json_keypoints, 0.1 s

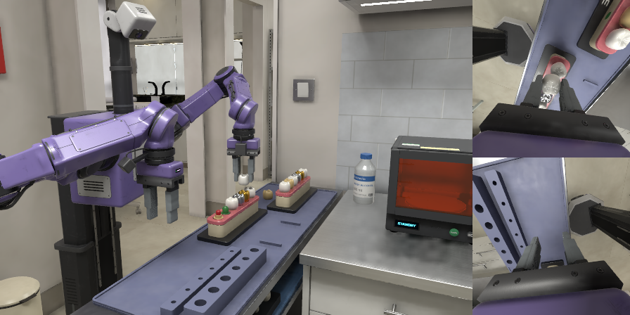R 320 -301 138, 0 -1 -100, -98 18 0, 45. L 409 79 132, 0 1 -100, 100 4 0, 35. Base. Camera 716 -1052 445, -28 94 -21, 96 28 -1
{"right": {"points": [320.1, -300.1, 257.7, 352.1, -306.7, 137.7, 288.1, -295.0, 137.6]}, "left": {"points": [408.7, 77.6, 252.4, 436.0, 79.6, 132.4, 381.2, 77.4, 132.4]}, "base": [0.0, 0.0, 0.000]}

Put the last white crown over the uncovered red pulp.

{"right": {"points": [320.1, -300.6, 257.5, 352.1, -307.0, 137.5, 288.2, -295.3, 137.5]}, "left": {"points": [399.1, 9.8, 251.3, 422.0, 9.0, 131.4, 377.1, 10.7, 131.2]}}
